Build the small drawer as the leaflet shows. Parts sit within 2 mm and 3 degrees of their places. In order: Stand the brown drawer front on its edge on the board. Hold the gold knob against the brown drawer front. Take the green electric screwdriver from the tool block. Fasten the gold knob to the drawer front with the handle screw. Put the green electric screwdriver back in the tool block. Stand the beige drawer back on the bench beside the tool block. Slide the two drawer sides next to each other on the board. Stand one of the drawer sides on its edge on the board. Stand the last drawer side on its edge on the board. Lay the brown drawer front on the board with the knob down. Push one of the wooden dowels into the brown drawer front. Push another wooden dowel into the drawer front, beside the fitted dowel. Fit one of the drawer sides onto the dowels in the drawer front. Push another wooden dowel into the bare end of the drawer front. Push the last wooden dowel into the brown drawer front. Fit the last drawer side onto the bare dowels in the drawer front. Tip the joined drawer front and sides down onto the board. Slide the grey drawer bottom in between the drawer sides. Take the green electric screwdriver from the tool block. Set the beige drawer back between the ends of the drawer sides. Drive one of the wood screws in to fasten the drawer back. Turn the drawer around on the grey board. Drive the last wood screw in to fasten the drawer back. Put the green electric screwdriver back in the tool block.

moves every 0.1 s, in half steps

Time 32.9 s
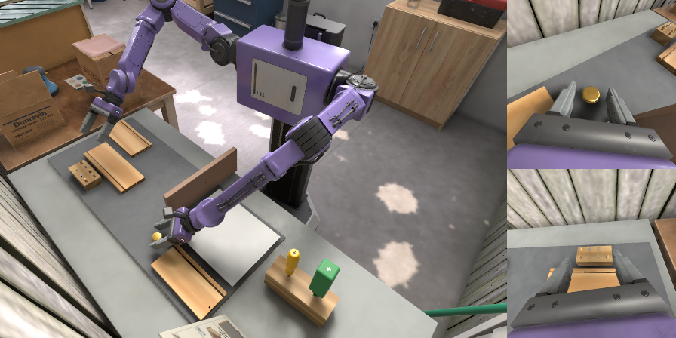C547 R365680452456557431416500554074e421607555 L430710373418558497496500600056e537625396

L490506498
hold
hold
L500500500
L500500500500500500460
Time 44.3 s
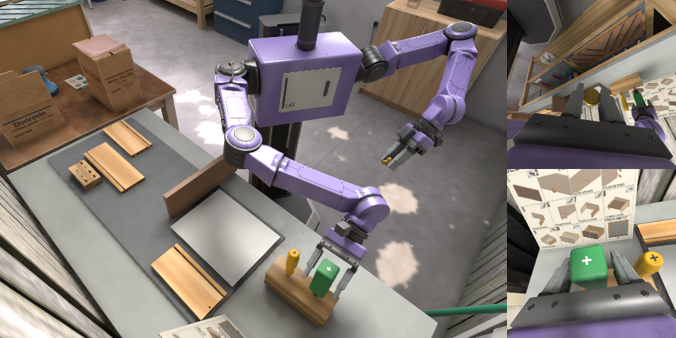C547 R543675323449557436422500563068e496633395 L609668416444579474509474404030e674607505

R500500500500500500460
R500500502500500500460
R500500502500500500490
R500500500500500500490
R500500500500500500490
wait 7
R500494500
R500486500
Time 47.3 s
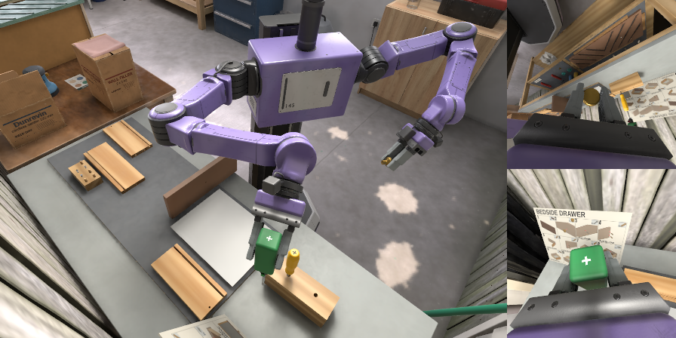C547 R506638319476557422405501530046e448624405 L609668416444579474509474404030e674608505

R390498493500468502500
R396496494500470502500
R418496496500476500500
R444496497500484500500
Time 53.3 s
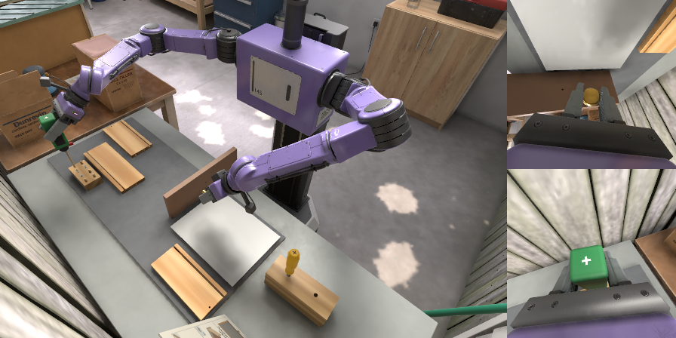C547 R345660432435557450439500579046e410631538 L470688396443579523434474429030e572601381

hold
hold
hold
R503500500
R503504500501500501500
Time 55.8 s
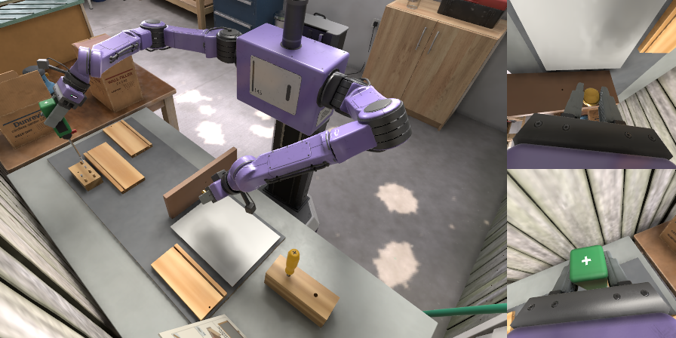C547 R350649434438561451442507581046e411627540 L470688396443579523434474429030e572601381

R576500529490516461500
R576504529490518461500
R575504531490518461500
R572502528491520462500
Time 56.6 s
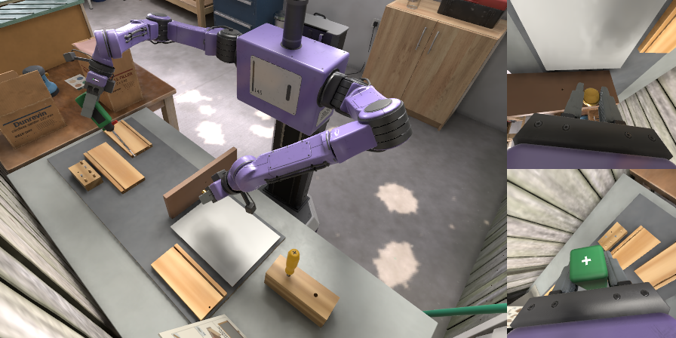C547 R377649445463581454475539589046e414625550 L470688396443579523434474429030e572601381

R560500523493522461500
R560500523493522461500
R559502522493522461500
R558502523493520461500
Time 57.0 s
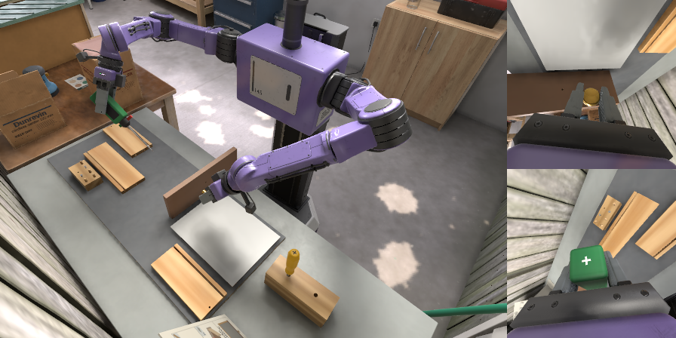C547 R388650449477586454498547588046e415625554 L470688396443579523434474429030e572601381

R557502520494520459500
R556506522496520461500
R556516519496520461500
R552542518496520463500
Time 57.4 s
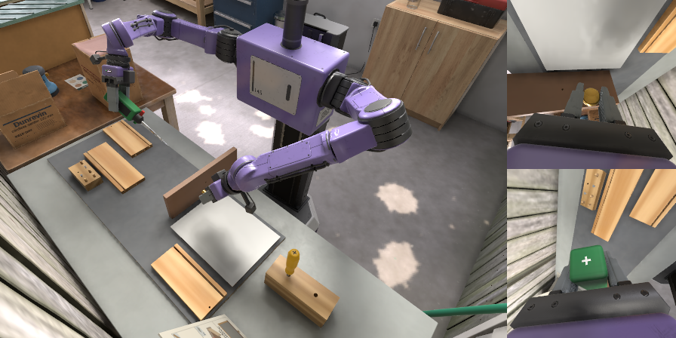C547 R398651452492588453520548585046e417625558 L470688396443579523434474429030e572601381

R549568518497518465500
R545594517499516466500
R542608517497514468500
R542616514497514468500
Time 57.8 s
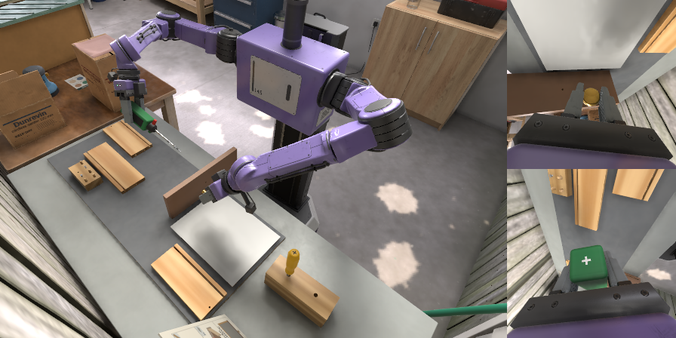C547 R407667455506587452539543581046e420628564 L470688396443579523434474429030e572601381

R543618515497514468500
R542618517497514468500
R542616517497514470500
R540612515497514470500
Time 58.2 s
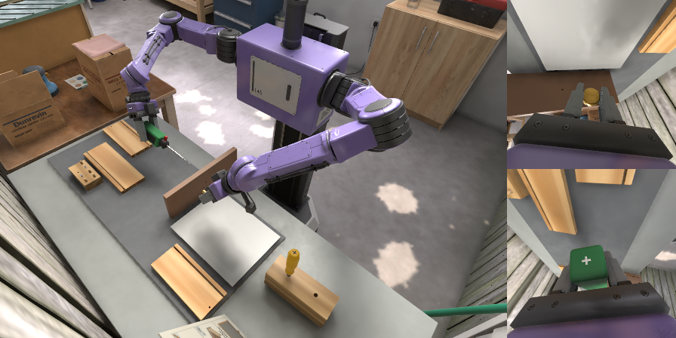C547 R414689458518584449554534576046e422631567 L470688396443579523434474429030e572601381

R537604513497512473500
R529582510498510479500
R520556508498506485500
R510530507500504492500
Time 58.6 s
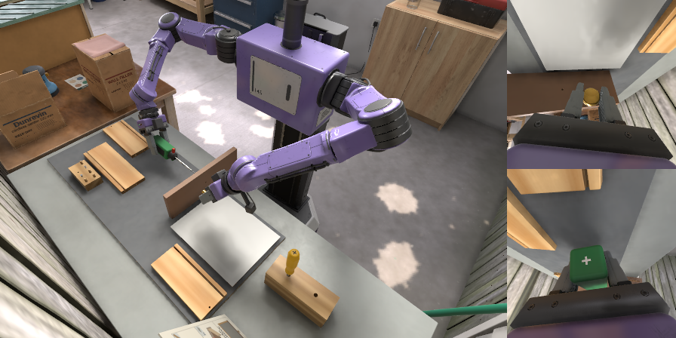C547 R420704459526580447563527572046e422632566 L470688396443579523434474429030e572601381

hold
hold
hold
R508496494 L503510514
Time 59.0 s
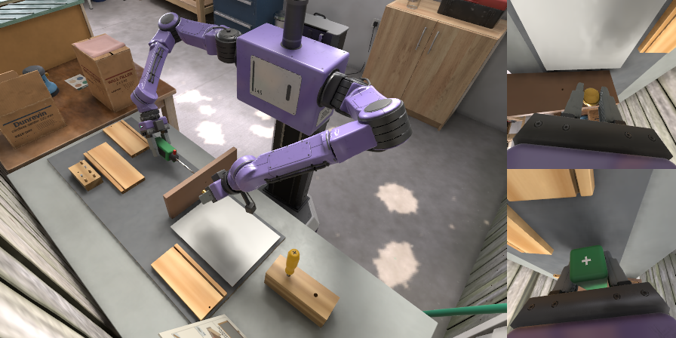C547 R420707460528580446565526572046e422632566 L470688396443579523434474429030e572601381

R515496487 L505522529
R522496479 L509542555
R523496478 L510554572
R519496482 L509560579
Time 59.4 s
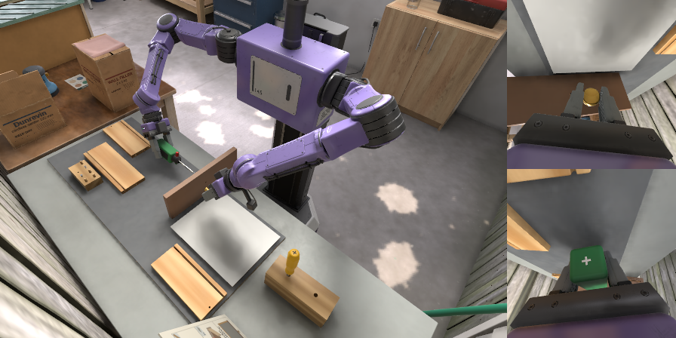C547 R424706457528580447565526572046e420633564 L471695404443579523435474429030e566599383

R512498490499500499500 L503550573501498501500
L494534557
L489518539
L488506522
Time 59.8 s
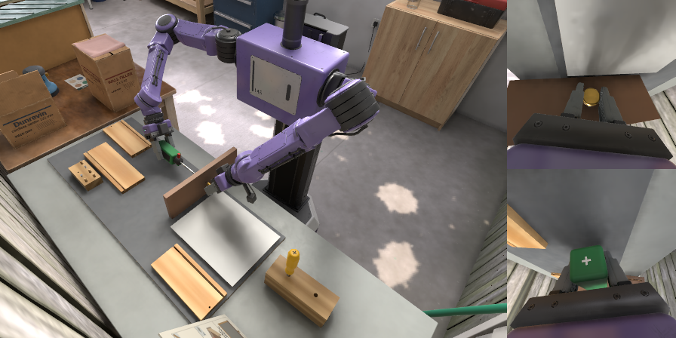C547 R425706456528580446565526572046e420633563 L470702415443579523435474428030e553595389

L492500512
hold
hold
hold
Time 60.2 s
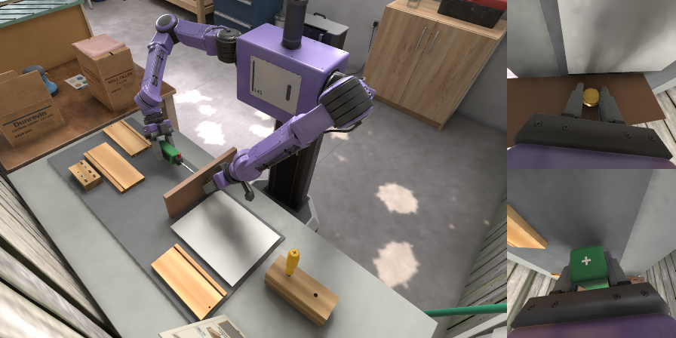C547 R425706456528580446565526572046e420633563 L469703417443579523435474428030e551594390

R501496499
hold
R504496496
R508496494
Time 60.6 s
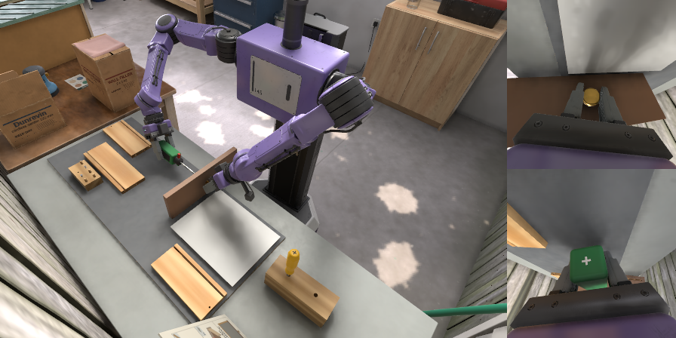C547 R425706455528580446565526572046e420633563 L469703417443579523435474428030e551594390

R511496491
R511498491
hold
hold
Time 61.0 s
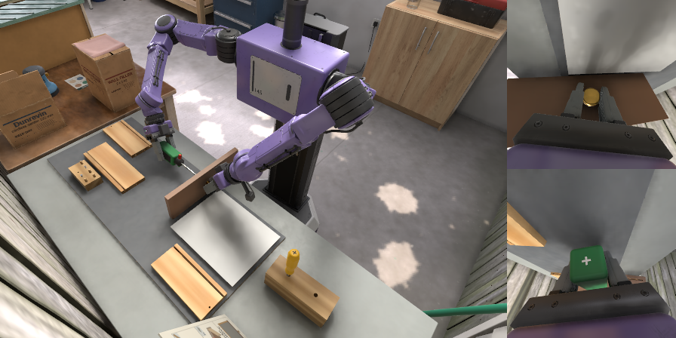C547 R426706454528580446565526572046e419633562 L469703417443579523435474428030e552594390

hold
R506498497
hold
hold
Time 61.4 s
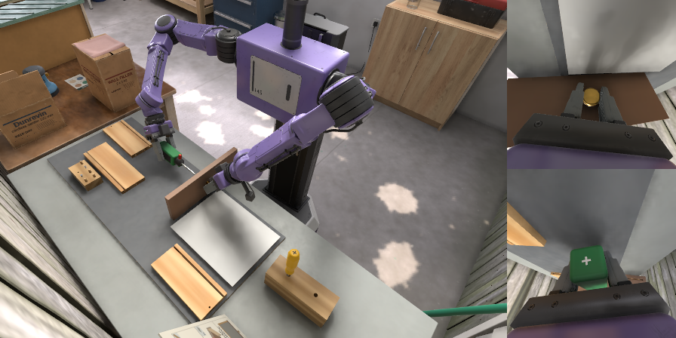C547 R426706454528580446565526571046e419633562 L469703417443579523435474428030e552594390

R503498500
R499498504
R495498506
R493498507
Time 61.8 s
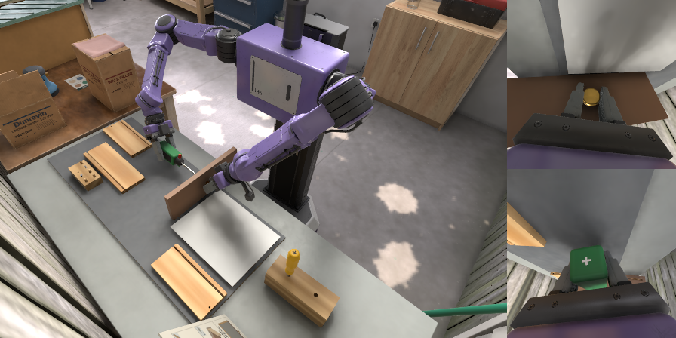C547 R426706454528580446565526572046e419633562 L469702417443579523435474428030e551594390

R493496505
R496496502
R501496496
R507496493
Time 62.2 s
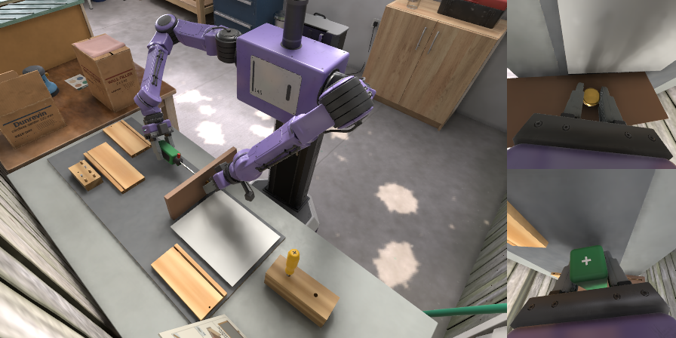C547 R425706455528580446565526572046e420633562 L469703417443579523435474428030e551594390

R508498491
R510498493
R508498494
hold
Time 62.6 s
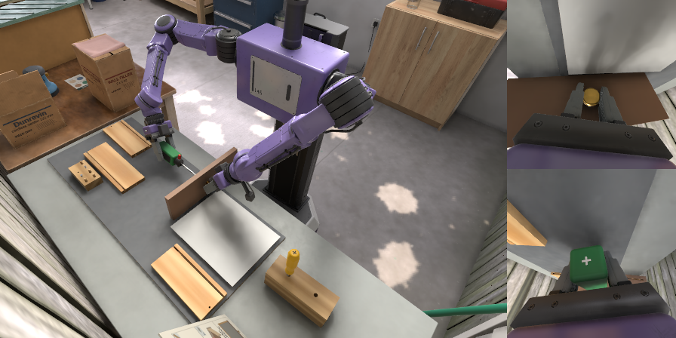C547 R426706454528580446565526572046e419633561 L469703417443579523435474428030e551594390

hold
hold
R503498500
R499498504
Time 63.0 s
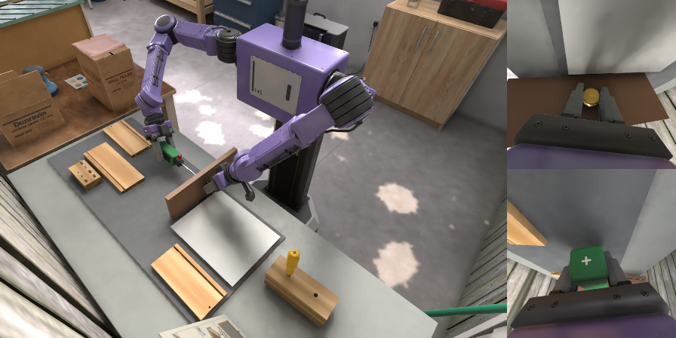C547 R426706454528580446565526571046e419633562 L469703417443579523435474428030e552594390

R496498507
R495498509
R498498509
R502498507
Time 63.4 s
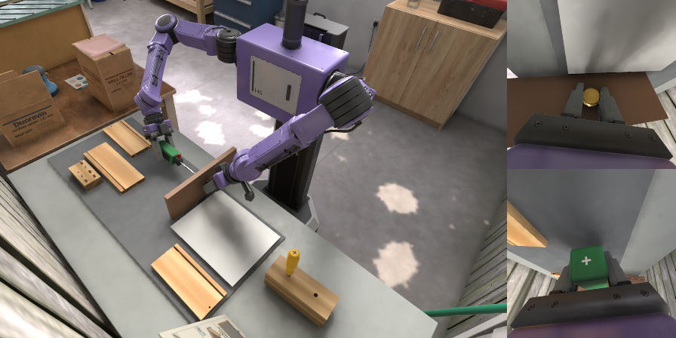C547 R425706455528580446565526572046e420633562 L469703417443579523435474428030e551594390

R507498501
R508498497
R510498493
R510498493
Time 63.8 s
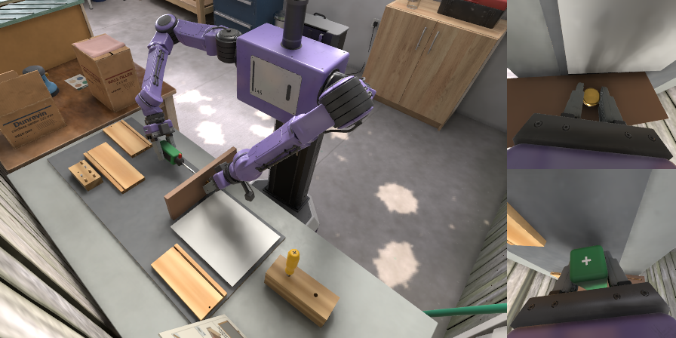C547 R426706455528580446565526572046e420633562 L469703417443579523435474428030e551594390

hold
R504498498
hold
hold
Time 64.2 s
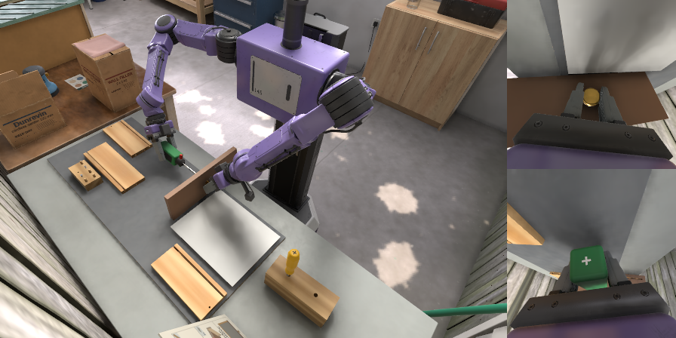C547 R427706454528580446565526572046e419633562 L469703417443579523435474428030e551594390

R506498497
R508498494
R510498493 L499498501
R507496493
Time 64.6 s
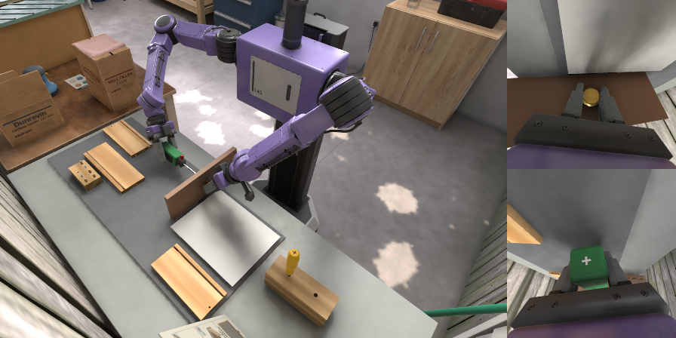C547 R428706453528580446565526572046e419633561 L469703417443579523435474428030e551594390

R507496495
R507498495
R508498494 L499498501
R508498494
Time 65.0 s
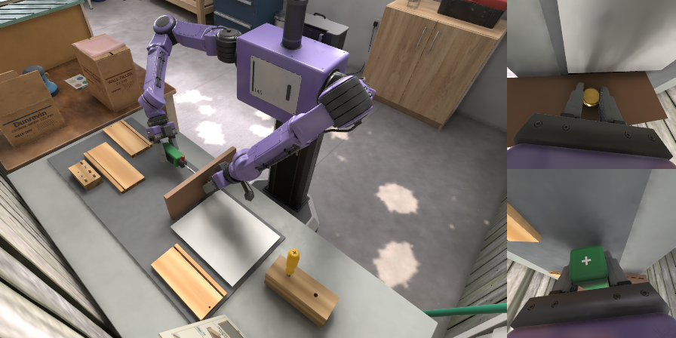C547 R430706452528580446565526572046e418633560 L469702417443579523435474428030e551594390

R507498495
hold
hold
hold
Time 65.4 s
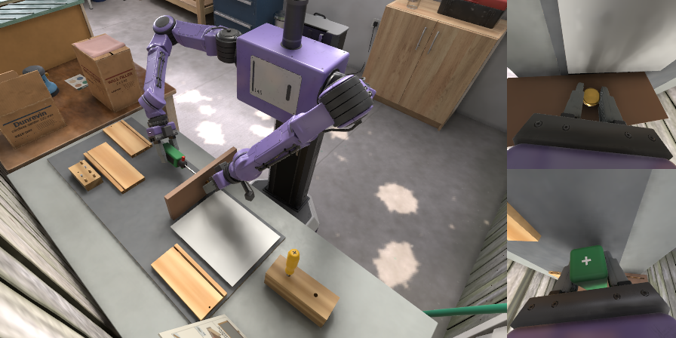C547 R430706452528580446565526571046e418633560 L469702417443579523435474428030e551594390

hold
R500498503 L497500503
R497498506 L499502504
R495498506 L499504504
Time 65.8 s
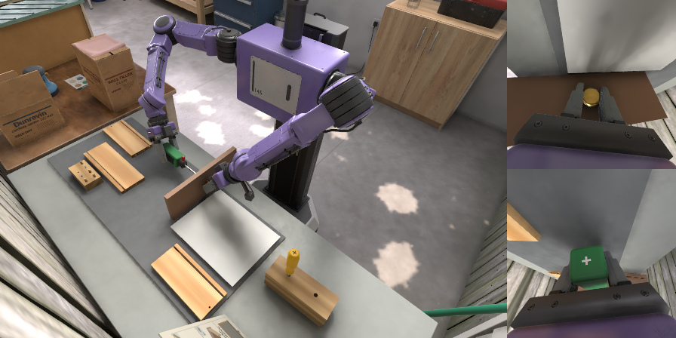C547 R430706452528580446565526572046e418633560 L469702417443579523435474428030e551594390

R495498506 L501504501
R499498501
R504498498 L500502500
R508498494
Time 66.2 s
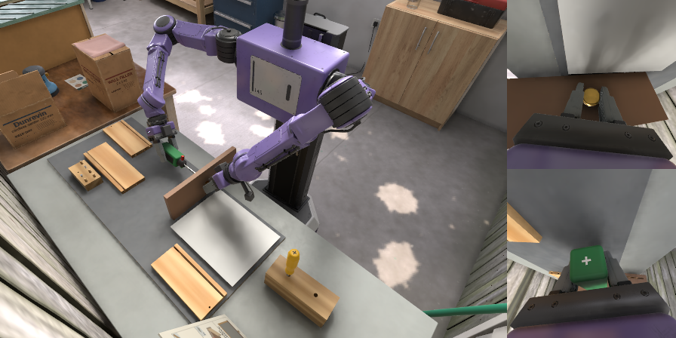C547 R429706452528580446565526572046e418633560 L469703417443579523435474428030e551594390

R508498494
hold
R506496497
hold
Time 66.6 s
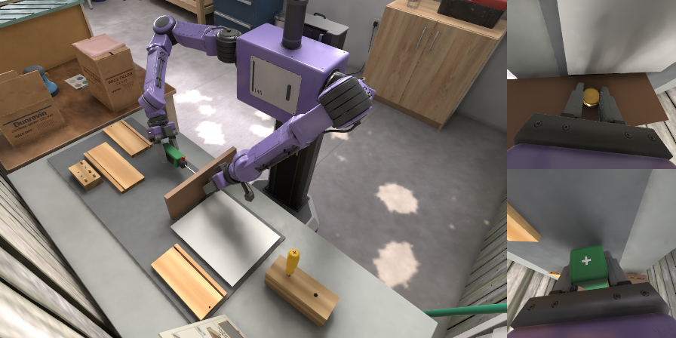C547 R430706452528580446565526572046e418633560 L469703417443579523435474428030e551594390

hold
R501498501
R497498506
R495498506 L499500501
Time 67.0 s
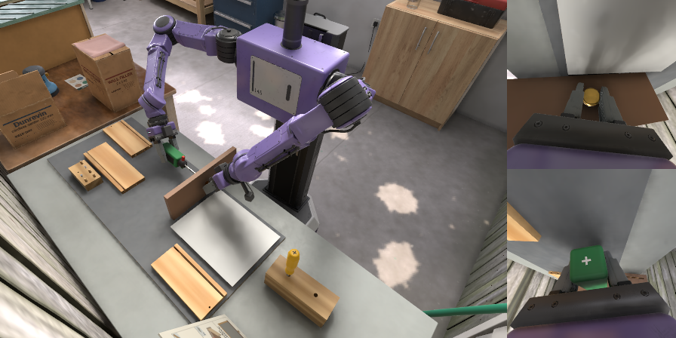C547 R430706452528580446565526572046e418633560 L469703417443579523435474428030e551594390

L499502499
hold
R504498498
R507498495 L500498500
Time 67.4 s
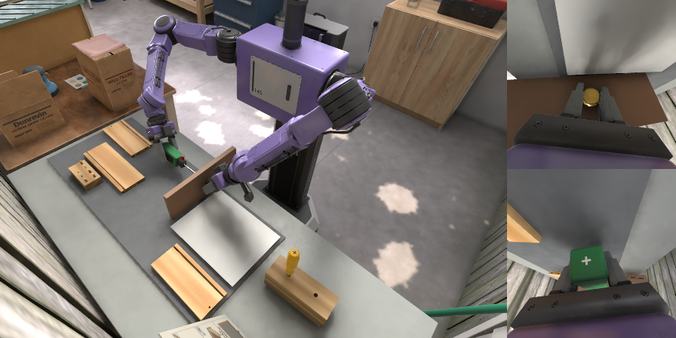C547 R429706452528580446565526572046e418633560 L468703417443579523435474428030e551595390

R508498494
R507496495
hold
hold
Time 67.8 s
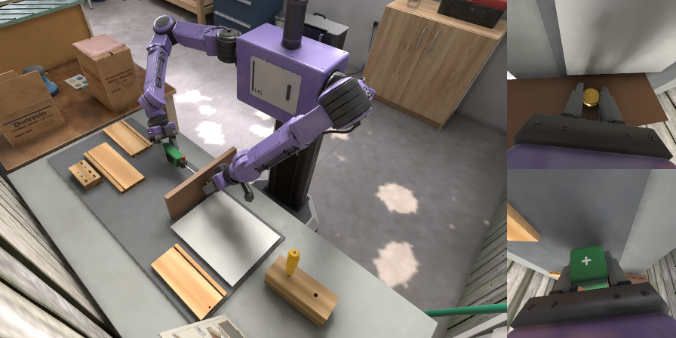C547 R430706452528580446565526572046e418633560 L469703417443579523435474428030e551595390

hold
R499498501
R496498504
R495498506 L500496503
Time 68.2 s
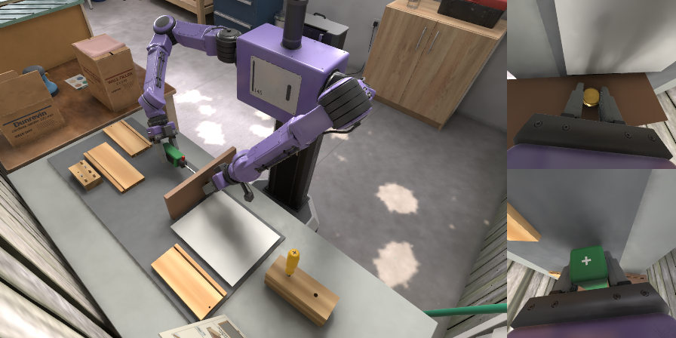C547 R430706452528580446565526572046e418633560 L468703417443579523435474428030e551595390

hold
hold
R504498498 L500498500
R507498495
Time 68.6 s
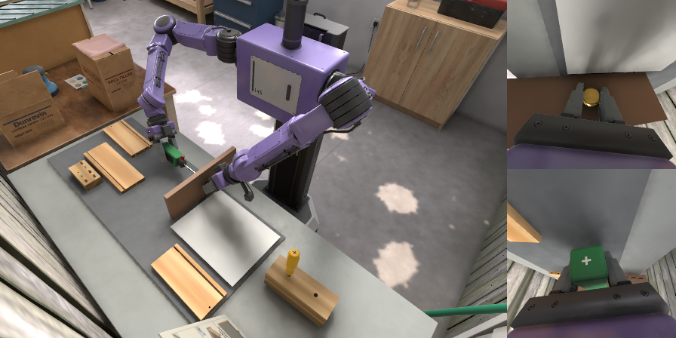C547 R429706452528580446565526572046e418633560 L468703417443579523435474428030e551594390

R508498494 L499498501
R507498495
hold
hold
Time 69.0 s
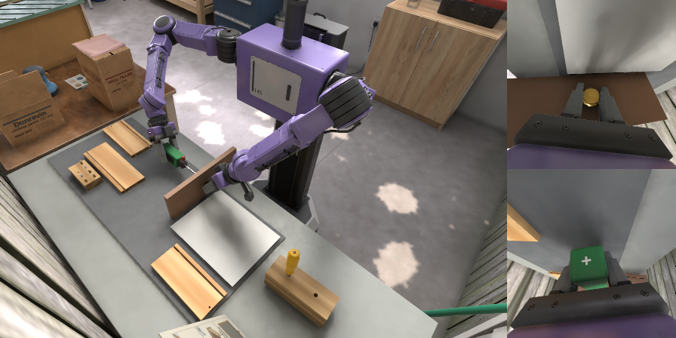C547 R430706452528580446565526572046e418633560 L468703417443579523435474428030e551594390

L497500503
R506498497 L496500504
L495500506
R507496495 L493498507
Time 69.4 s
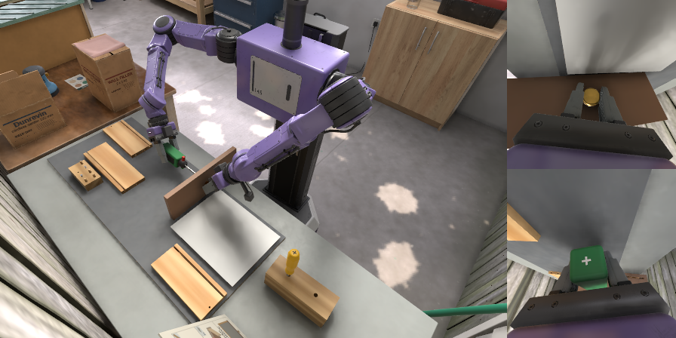C547 R430706452528580446565526572046e418633560 L468703417443579523435474428030e551594390

hold
hold
hold
hold
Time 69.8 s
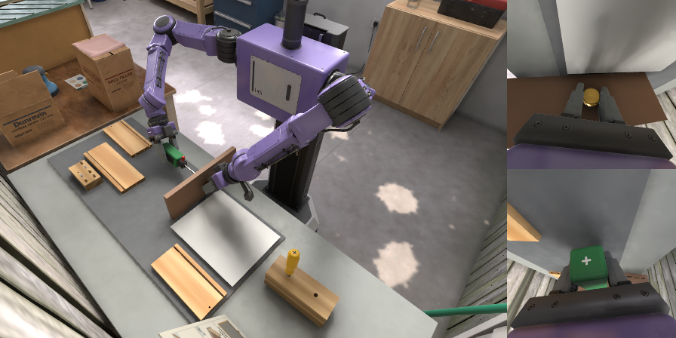C547 R430706452527580446565526571046e418633560 L468703417443579523435475428030e550594390

hold
hold
R510498495
hold
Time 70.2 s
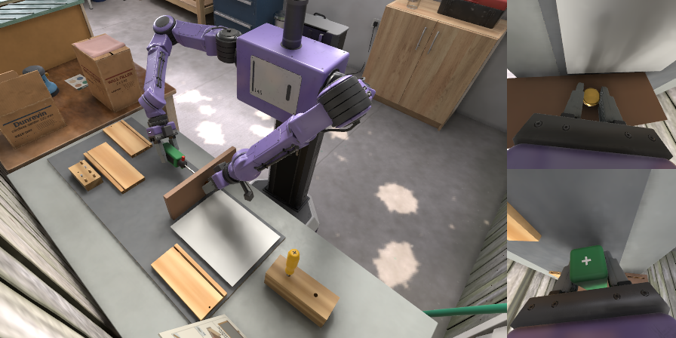C547 R430706452527580446565526571046e418633560 L468703417443579523435474428030e550594390

hold
hold
hold
hold
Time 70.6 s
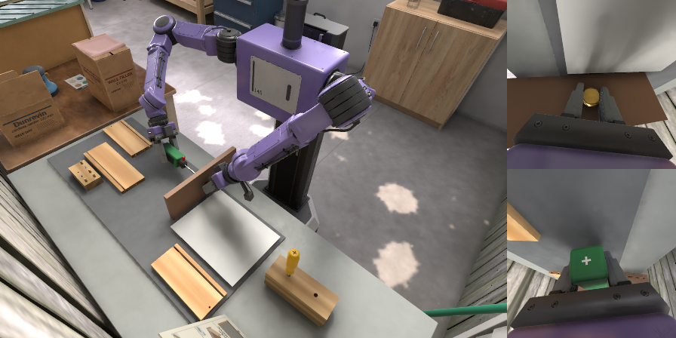C547 R430706452527580446565526571046e418633560 L468703417443579523435475428029e550594390

hold
hold
R508498494
hold
